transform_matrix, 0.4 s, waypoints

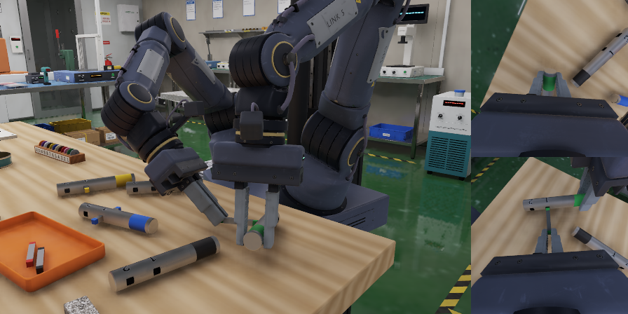R 411 273 879, -33 64 -69, 77 61 20, 7. L 425 383 892, 16 13 -98, 62 -78 0, 25. Camera 722 748 1132, -57 -78 -27, -81 59 -1
right matrix: -0.552 0.766 -0.330 0.411 0.465 0.611 0.640 0.273 0.692 0.200 -0.694 0.879; gripper: 0.007
left matrix: 0.766 0.623 0.157 0.425 0.610 -0.782 0.127 0.383 0.202 -0.001 -0.979 0.892; gripper: 0.025

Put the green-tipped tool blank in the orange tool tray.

right matrix: -0.548 0.770 -0.326 0.410 0.470 0.606 0.642 0.259 0.692 0.199 -0.694 0.928; gripper: 0.000
left matrix: 0.763 0.627 0.156 0.424 0.614 -0.779 0.127 0.384 0.201 -0.001 -0.980 0.893; gripper: 0.000
